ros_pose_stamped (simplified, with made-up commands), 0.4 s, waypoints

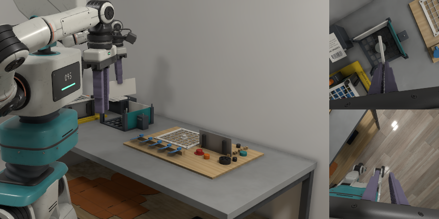R 330 -174 1189, 0 0 -100, 0 -100 0, 26. L 89 681 1073, 6 3 -100, 64 -77 1, 4. Base. Camera 761 -1283 1521, -21 94 -27, 97 23 2
right_pose: {position: {x: 0.3296, y: -0.1744, z: 1.1893}, orientation: {x: -1.000, y: 0.001, z: 0.000, w: 0.000}}
right_gripper: {position: 0.0259}
left_pose: {position: {x: 0.0885, y: 0.6809, z: 1.0725}, orientation: {x: -0.939, y: -0.341, z: -0.032, w: 0.005}}
left_gripper: {position: 0.0039}
base: {forward: 0.0000, left: 0.0000, turn_left: 0.000}

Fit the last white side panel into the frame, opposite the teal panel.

right_pose: {position: {x: 0.3297, y: -0.1744, z: 1.1893}, orientation: {x: -1.000, y: 0.001, z: 0.000, w: 0.000}}
left_pose: {position: {x: 0.0423, y: 0.7560, z: 1.0572}, orientation: {x: -0.876, y: -0.482, z: -0.004, w: 0.000}}
left_gripper: {position: 0.0000}
base: {forward: -0.0003, left: 0.0000, turn_left: 0.000}
